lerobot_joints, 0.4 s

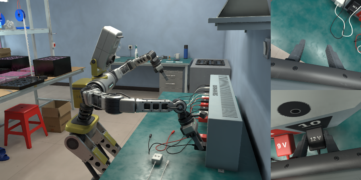R joints 99 50 -103 62 87 -59 22, 644 -419 68, 50 -7 -86, -14 -99 0, 39. L joints 116 75 -88 116 82 -91 51, 451 351 206, 54 11 -84, 20 -98 0, 54. Torso joints 275. Base. Camera 526 -1415 605, -17 95 -27, 99 17 -3
{"right_j1.pos": 99.5, "right_j2.pos": 50.2, "right_j3.pos": -103.3, "right_j4.pos": 61.9, "right_j5.pos": 87.1, "right_j6.pos": -59.2, "right_j7.pos": 22.1, "right_grip.pos": 36, "left_j1.pos": 115.7, "left_j2.pos": 74.8, "left_j3.pos": -87.6, "left_j4.pos": 116.3, "left_j5.pos": 81.6, "left_j6.pos": -91.2, "left_j7.pos": 51.4, "left_grip.pos": 49, "t1.pos": 275.3, "forward.pos": 0.0, "left.pos": 0.0, "turn_left.pos": 0.0}

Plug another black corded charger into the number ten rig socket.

{"right_j1.pos": 99.6, "right_j2.pos": 50.4, "right_j3.pos": -103.3, "right_j4.pos": 62.5, "right_j5.pos": 87.0, "right_j6.pos": -59.3, "right_j7.pos": 22.5, "right_grip.pos": 47, "left_j1.pos": 115.6, "left_j2.pos": 74.8, "left_j3.pos": -87.7, "left_j4.pos": 116.3, "left_j5.pos": 81.6, "left_j6.pos": -91.1, "left_j7.pos": 51.4, "left_grip.pos": 49, "t1.pos": 275.5, "forward.pos": -0.8, "left.pos": 0.2, "turn_left.pos": -0.1}
